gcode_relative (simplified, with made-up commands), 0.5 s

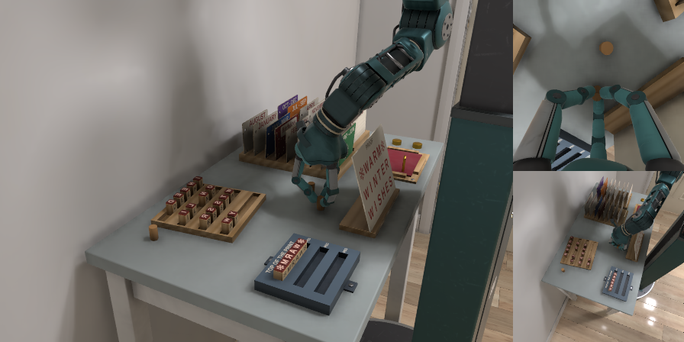R 150 130 31, -1 -9 -100, -89 -45 5, 9, tips 0 -15 151, 10 6 151, -11 7 151. Base. Camera -238 854 472, 55 -72 -43, -80 -60 -1

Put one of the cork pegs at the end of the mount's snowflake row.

G91 G1 X-2.3 Y8.5 Z41.7 A0.5 B0.0 C1.0 S0.0
